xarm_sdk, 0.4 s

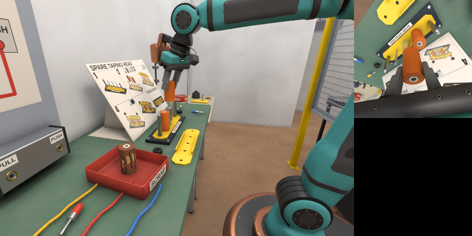R 542 -88 185, 31 -16 -94, 49 87 1, 39. Camera 377 552 303, 19 -92 -35, -98 -21 0
arm.set_servo_cartesian([542.4, -88.3, 184.6, 179.2, 20.4, 150.2])
arm.set_gripper_position(299)

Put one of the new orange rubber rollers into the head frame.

arm.set_servo_cartesian([554.9, -167.2, 167.1, 179.8, 20.7, 141.4])
arm.set_gripper_position(0)
